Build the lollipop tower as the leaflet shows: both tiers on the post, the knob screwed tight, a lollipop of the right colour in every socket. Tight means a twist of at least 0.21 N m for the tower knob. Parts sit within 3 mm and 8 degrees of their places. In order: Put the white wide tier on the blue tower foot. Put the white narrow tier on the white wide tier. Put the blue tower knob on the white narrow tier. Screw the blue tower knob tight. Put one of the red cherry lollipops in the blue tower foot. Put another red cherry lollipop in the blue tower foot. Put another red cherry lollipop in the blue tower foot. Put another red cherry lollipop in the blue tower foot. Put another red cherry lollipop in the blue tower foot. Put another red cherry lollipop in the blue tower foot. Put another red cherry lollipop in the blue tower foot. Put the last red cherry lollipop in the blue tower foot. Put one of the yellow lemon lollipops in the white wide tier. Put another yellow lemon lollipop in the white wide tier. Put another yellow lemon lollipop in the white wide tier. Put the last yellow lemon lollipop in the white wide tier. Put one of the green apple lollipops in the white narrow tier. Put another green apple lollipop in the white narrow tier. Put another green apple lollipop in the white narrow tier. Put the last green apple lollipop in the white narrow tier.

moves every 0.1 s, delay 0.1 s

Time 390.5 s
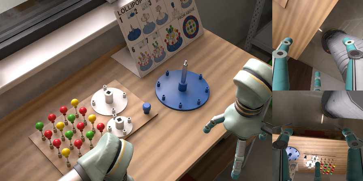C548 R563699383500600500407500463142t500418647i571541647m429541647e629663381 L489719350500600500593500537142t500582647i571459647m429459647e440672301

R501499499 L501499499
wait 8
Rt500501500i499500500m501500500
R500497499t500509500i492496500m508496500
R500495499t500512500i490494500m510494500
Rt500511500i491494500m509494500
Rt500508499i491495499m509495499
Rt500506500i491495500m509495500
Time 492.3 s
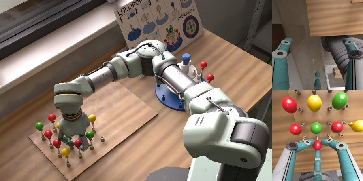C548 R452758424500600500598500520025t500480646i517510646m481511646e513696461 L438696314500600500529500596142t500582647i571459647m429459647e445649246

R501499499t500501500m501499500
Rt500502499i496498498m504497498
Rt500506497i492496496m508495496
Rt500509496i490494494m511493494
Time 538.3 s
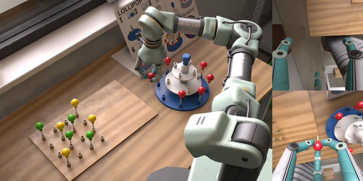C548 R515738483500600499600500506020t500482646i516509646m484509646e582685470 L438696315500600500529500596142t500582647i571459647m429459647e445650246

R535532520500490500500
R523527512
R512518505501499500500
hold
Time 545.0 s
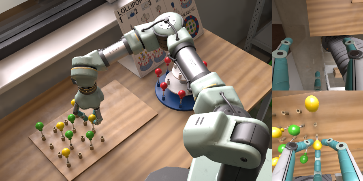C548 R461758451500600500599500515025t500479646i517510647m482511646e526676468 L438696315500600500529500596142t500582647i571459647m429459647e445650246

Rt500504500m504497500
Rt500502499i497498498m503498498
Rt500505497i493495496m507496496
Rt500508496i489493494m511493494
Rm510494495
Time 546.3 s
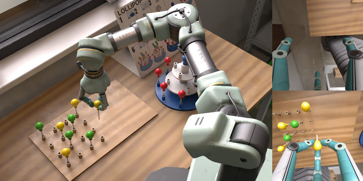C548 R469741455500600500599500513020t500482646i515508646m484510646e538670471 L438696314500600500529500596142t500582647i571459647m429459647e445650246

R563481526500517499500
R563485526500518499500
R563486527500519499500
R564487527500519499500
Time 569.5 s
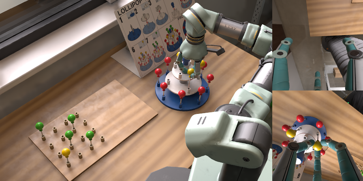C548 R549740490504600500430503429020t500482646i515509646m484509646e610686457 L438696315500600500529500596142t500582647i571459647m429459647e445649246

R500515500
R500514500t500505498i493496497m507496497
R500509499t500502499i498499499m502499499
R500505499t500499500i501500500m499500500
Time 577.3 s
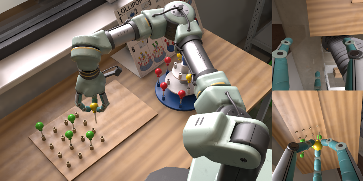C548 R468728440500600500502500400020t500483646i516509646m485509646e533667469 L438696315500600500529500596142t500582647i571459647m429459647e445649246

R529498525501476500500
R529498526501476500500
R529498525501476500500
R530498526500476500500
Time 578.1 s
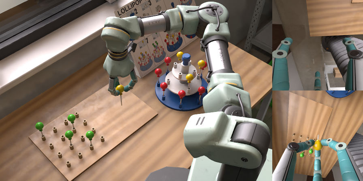C548 R488728459500600500556500417020t500483646i516509646m485509646e557671473 L438696315500600500529500596142t500582647i571459647m429459647e445649246

R530498525501476500500
R530499525500476499500
R529498525501476500500
R529498526500475500500
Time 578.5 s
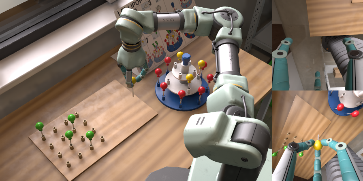C548 R497728469500600500578500437020t500483646i516509646m485509646e568675473 L438696315500600500529500596142t500582647i571459647m429459647e445649246

R529498525500475500500
R530498525500476499500
R529499525501476499500
R529500525501476500500
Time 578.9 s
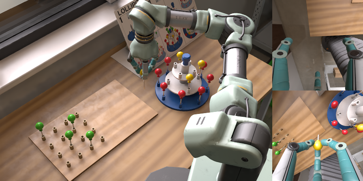C548 R507728478500600499593500463020t500483646i516509646m485509646e577680471 L438696315500600500529500596142t500582647i571459647m429459647e445649246

R530501526501475500500
R534502529500476500500
R537506532500477500500e517513493
R539513534500482500500e517514493
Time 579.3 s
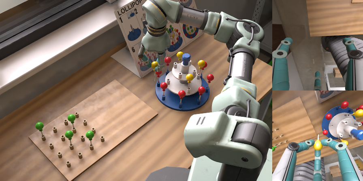C548 R517729488500600500600500491020t500483646i516509646m485509646e584684469 L438696315500600500529500596142t500582647i571459647m429459647e445649246

R537520532501488500500e515515493
R528522523e511509495
R516520511e506506497
R506512503e502502499
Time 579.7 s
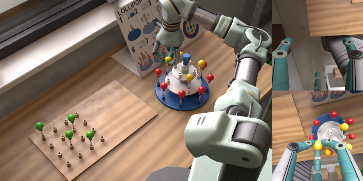C548 R529735500500600499600500508020t500483646i516509646m485509646e590690467 L438696315500600500529500596142t500582647i571459647m429459647e445649246

Re500501500
R500500499
hold
R501499499
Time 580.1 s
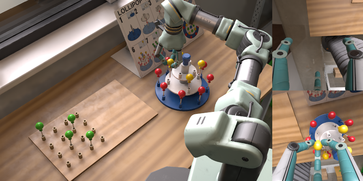C548 R530739501500600500600500508020t500483646i516509646m485509646e591690466 L438696315500600500529500596142t500582647i571459647m429459647e445650246

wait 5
R500498498
R500497498
hold
hold
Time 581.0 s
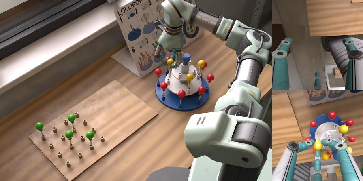C548 R530739501500600500600500508020t500483646i516509646m485509646e591690466 L438696315500600500529500596142t500582647i571459647m429459647e445649246

R501498498
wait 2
R500502499499500501500
R499506499498500502500
R499511499
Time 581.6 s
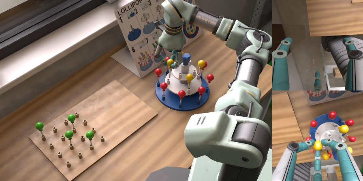C548 R530739501499600499600501508020t500483646i516509646m485509646e591690466 L438696315500600500529500596142t500582647i571459647m429459647e445649246

R499513499
R500515499500500501500
R500514499t500506497i493496497m507496496
R501509498t500502499i498499499m503499499
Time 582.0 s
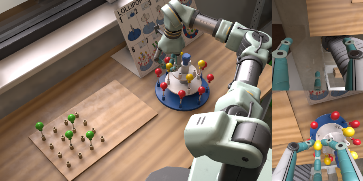C548 R530744501498600498600502508020t500482646i516509646m485509646e591691466 L438696315500600500529500596142t500582647i571459647m429459647e445649246

R501504498t500499500i501500500m499500500
Rt500498500i502501500m498501500
Rt500497500i503502500m497501500
R500498499t500496500i503502500m496502500
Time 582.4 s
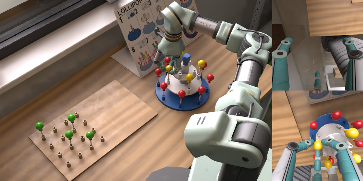C548 R530747501498600498600502508024t500480646i518510646m483510646e592692466 L438696315500600500529500596142t500582647i571459647m429459647e445649246

Rt500495500i504502500m495503500
Rt500496500
Rt500497500i502501500
R501493498
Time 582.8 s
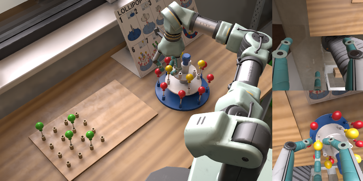C548 R530747501498600498600502508034t500475646i522512646m478512646e592692466 L438696315500600500529500596142t500582647i571459647m429459647e445649246

R500482498501500498500
R495473493502500497500t500501500i498499500m502499500e492494504
R484470484t500505499i494497498m507496498
R472475473t500501500i498500500m502499500
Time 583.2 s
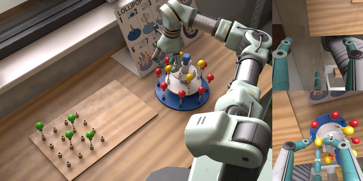C548 R529741500500600499600500508033t500475646i522512646m479512646e591691466 L438696315500600500529500596142t500582647i571459647m429459647e445649246

R461484462i501501501m499501501
R454493455t500498501
R451499451
R450503451
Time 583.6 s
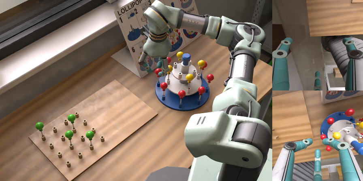C548 R515736487501600500600499509032t500475646i521512647m479512647e584686469 L438696315500600500529500596142t500582647i571459647m429459647e445649246

R450506451m499500500
R450508450
R449509450
R449508450
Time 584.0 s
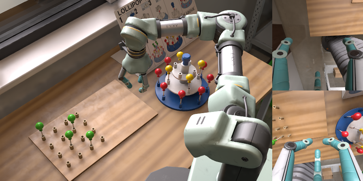C548 R498739470501600500600499508033t500475647i521512647m479512647e570677472 L438696315500600500529500596142t500582647i571459647m429459647e445649246

R449508451
R450509451
R450510451
R450510451e434493490
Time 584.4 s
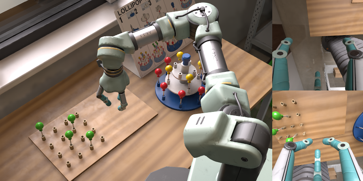C548 R481742452501600500600499508033t500475647i521512647m478512647e550671473 L438696315500600500529500596142t500582647i571459647m429459647e445649246

R451511452e432496485
R457513457500501501500
R468514467
R480512480
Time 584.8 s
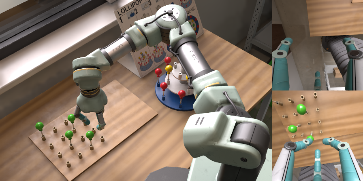C548 R465747436501600500600499508033t500475647i521512647m478512647e527669468 L438696314500600500529500596142t500582647i571459647m429459647e445649246

R491507491
R498503497
hold
hold
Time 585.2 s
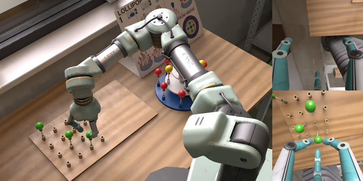C548 R461750433501600500600499507033t500475647i521512647m478512647e520671465 L438696314500600500529500596142t500582647i571459647m429459647e445649246

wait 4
R501499500
hold
hold
R501506500
R502513500
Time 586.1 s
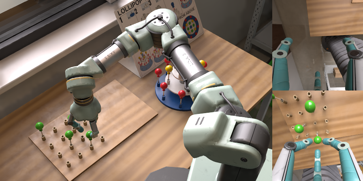C548 R461750433500600500600500507033t500475647i521512647m478512647e520671465 L438696314500600500529500596142t500582647i571459647m429459647e445649246

R502517500
R501515500
R501512500
R500508500t500505500i496498500m504498500
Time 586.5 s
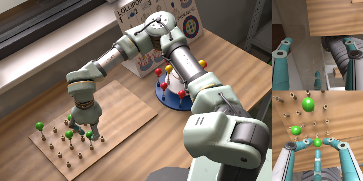C548 R461756433501600500600499507033t500475647i521512647m478512647e520674465 L438696315500600500529500596142t500582647i571459647m429459647e445649246

R501505499i495497500m505497500
R501502499t500505500m505497500
Rt500505500i495497500m505497500
Rt500504499i496497498m505497498
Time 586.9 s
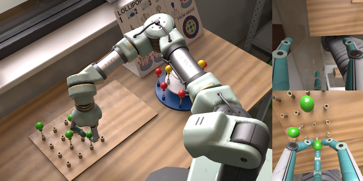C548 R461758433500600500600500507024t500480647i517510647m482510647e520676465 L438696314500600500529500596142t500582647i571459647m429459647e445649246

Rt500506497i492495496m508495496
Rt500508496i489493494m511494494
Ri489494494
R501496500
R501485499i490495495
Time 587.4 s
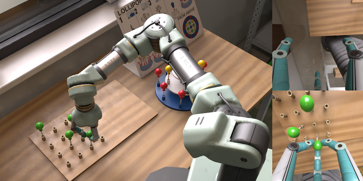C548 R461758433500600500600500507020t500482646i516509646m484509646e520676465 L438696314500600500529500596142t500582647i571459647m429459647e445649246

R502471500
R508458505
R517452513
R530455524
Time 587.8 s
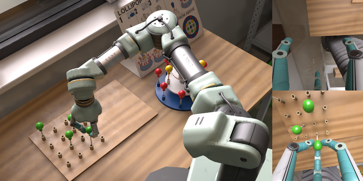C548 R462751434500600500600500507020t500482646i515509646m484509646e522672466 L438696314500600500529500596142t500582647i571459647m429459647e445649246

R541462533
R548470540
R551475542
R552477543500501500500
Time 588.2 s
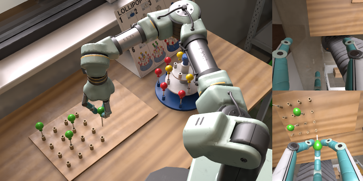C548 R474737444500600500600500507020t500482646i515509646m484509646e539667471 L438696314500600500529500596142t500582647i571459647m429459647e445649246

R552477542
R552477542
R551477542
R551477543501501499500
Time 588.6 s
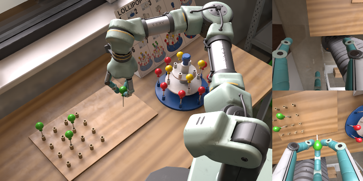C548 R491729460499600500600501507020t500482646i515509646m484509646e561671473 L438696315500600500529500596142t500582647i571459647m429459647e445649246

R552477543
R552477543
R552477542500501499500
R552477542
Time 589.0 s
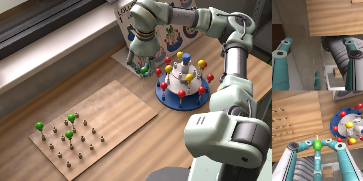C548 R508722476499600500600501506020t500482646i515509646m484509646e577680471 L438696315500600500529500596142t500582647i571459647m429459647e445649246

R552477542
R552476542501501499500
R551476542
R549477540501501499500
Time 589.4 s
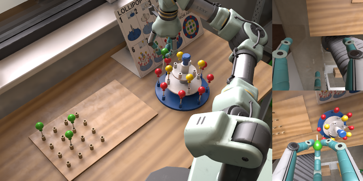C548 R526714492499600499600501505020t500482646i515509646m484509646e586685468 L438696315500600500529500596142t500582647i571459647m429459647e445649246

R546479538
R541488534
R536501531e508488495
R529520524e511497495
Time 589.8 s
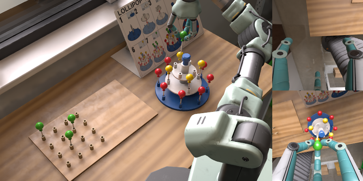C548 R542708506499600499600501504020t500482646i515509646m484509646e592680467 L438696315500600500529500596142t500582647i571459647m429459647e445649246

R522538517501500499500e514501493
R513543509e513505494
R507536504
R502521500
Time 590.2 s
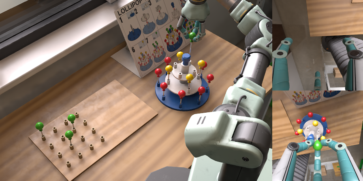C548 R550719513500600499600500504020t500482646i515509646m484509646e596680464 L438696315500600500529500596142t500582647i571459647m429459647e445650246

R501509499
hold
hold
R500499499
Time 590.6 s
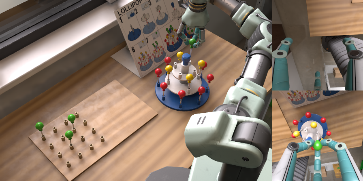C548 R550725514500600500600500504020t500482646i515509646m484509646e598681464 L438696315500600500529500596142t500582647i571459647m429459647e445649246

hold
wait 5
R500497498
hold
hold
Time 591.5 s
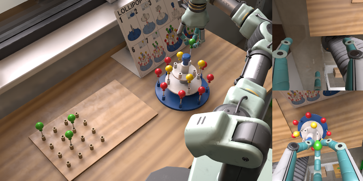C548 R550725514500600500600500504020t500482646i515509646m484509646e598681464 L438696315500600500529500596142t500582647i571459647m429459647e445649246

Rt500508496m509494495
R501499498
hold
R502501498501501500500
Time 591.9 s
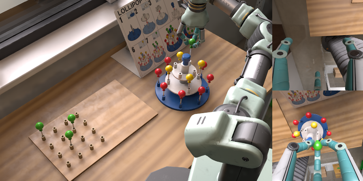C548 R550725514500600500600500504020t500482646i515509646m484509646e598681464 L438696315500600500529500596142t500582647i571459647m429459647e445649246

R502504498503501501500
R503508498
R503512498502500501500
R502515498
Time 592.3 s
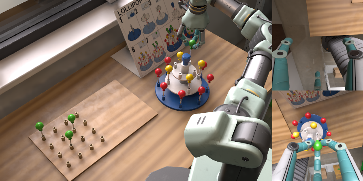C548 R550727514499600502600500504020t500482646i515509646m484509646e599682463 L438696315500600500529500596142t500582647i571459647m429459647e445649246

R501515498i491495496
R501512499t500504499i496497498m505497498
R501506499t500499500i501500500m500501500
R501502499t500498500i501501500m499501500
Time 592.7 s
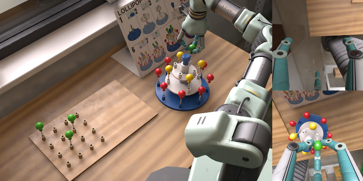C548 R551732513499600503600501504020t500482646i515509646m484509646e601683462 L438696315500600500529500596142t500582647i571459647m429459647e445649246

Rt500497500i502502500m498501500
Rt500497500i503502500m497502500
Rt500495500i505503500m495503500
hold
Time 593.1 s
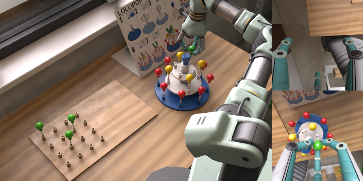C548 R551733513499600503600501504026t500479646i518511646m482510647e601684462 L438696315500600500529500596142t500582647i571459647m429459647e445649246

Rt500497500
hold
R500490499499500500500i501500500
R499478498498500499500i500499500m501500500
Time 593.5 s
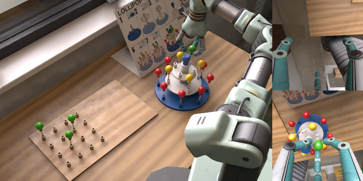C548 R551733514499600503600501504035t500475646i522513646m478513647e601684462 L438696315500600500529500596142t500582647i571459647m429459647e445649246

R491472493498500499500
R479473487
R463482478499500500500e482498510
R450491472e477501512
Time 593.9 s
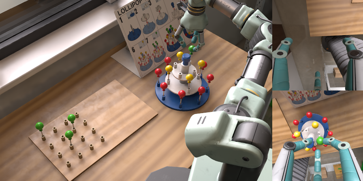C548 R548726512500600501600500504034t500474646i522512646m478513647e598681463 L438696315500600500529500596142t500582647i571459647m429459647e445649246

R442500467e472502514
R440506466
R440510465
R440512465500501500500
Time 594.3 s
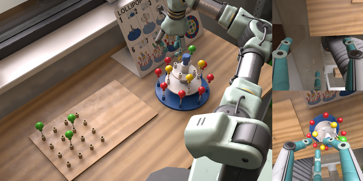C548 R529725501500600500600500504034t500474646i522512646m479513647e590681467 L438696315500600500529500596142t500582647i571459647m429459647e445650246

R440512465
R440513466
R440513466e453496509
R440514466e450496508
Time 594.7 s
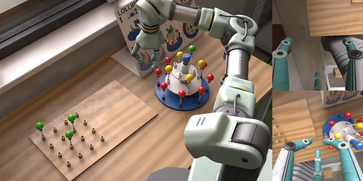C548 R509730489501600500600499503034t500474646i522512646m479513647e576681471 L438696315500600500529500596142t500582647i571459647m429459647e446650246

R440513466e447497506
R441513465500501501500e444500504
R441513466e442502501
R441513466e440504498
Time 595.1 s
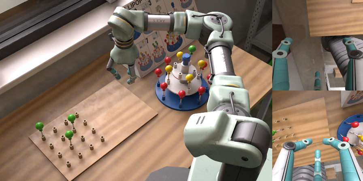C548 R488735477501600500600499502034t500474646i522512646m479513647e558680473 L438696315500600500529500596142t500582647i571459647m429459647e445649246

R440514466e438505494
R441514465
R441514465
R441515466500501501500
